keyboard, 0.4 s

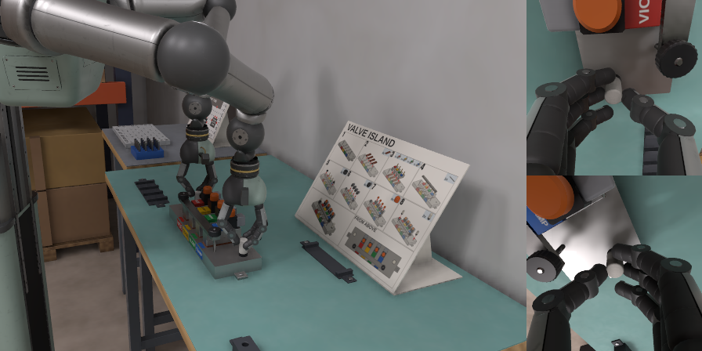R -26 462 935, 0 100 0, 100 0 6, 14, tips 0 -15 144, 23 7 144, 0 16 147, -23 6 145. L -161 463 1217, 0 100 1, -96 0 -28, 14, tips 0 16 145, 23 -8 145, 0 -16 147, -23 -7 145. Base. Camera 534, 1 32 95, 100 -4 0

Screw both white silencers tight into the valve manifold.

R> r1 q10 z4 thumb 0 -6 2 index 0 3 0 middle 0 8 2 ring 0 1 0 L> q10 z3 thumb 0 6 1 index 0 -1 0 middle 0 -7 2 ring 0 -3 0
